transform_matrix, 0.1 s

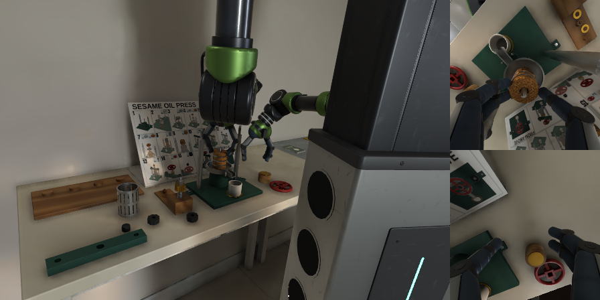R 542 1 898, 11 1 -99, 12 -99 0, 76, tips 0 -47 146, 12 46 147, -12 46 147. L 443 165 958, 1 0 -100, 29 96 0, 43, tips 0 30 145, 12 -31 146, -12 -29 146. Base. Camera -403 313 1242, 93 -18 -31, -17 -98 8
right matrix: 0.986 0.124 0.111 0.542 0.123 -0.992 0.012 0.001 0.111 0.001 -0.994 0.898; gripper: 0.076; thumb: 0.000 -0.047 0.146; index: 0.012 0.046 0.147; middle: -0.012 0.046 0.147
left matrix: -0.957 0.292 0.006 0.443 0.292 0.957 -0.003 0.165 -0.007 -0.001 -1.000 0.958; gripper: 0.043; thumb: 0.000 0.030 0.145; index: 0.012 -0.031 0.146; middle: -0.012 -0.029 0.146
base: 0.000 0.000 0.000

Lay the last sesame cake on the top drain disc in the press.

right matrix: 0.981 0.193 0.034 0.496 0.193 -0.981 0.005 -0.018 0.035 0.001 -0.999 0.898; index: 0.012 0.047 0.147; middle: -0.012 0.047 0.147
left matrix: -0.957 0.292 0.007 0.442 0.292 0.957 -0.002 0.167 -0.007 0.000 -1.000 0.972; gripper: 0.052; thumb: 0.000 0.036 0.145; index: 0.012 -0.037 0.146; middle: -0.012 -0.035 0.146
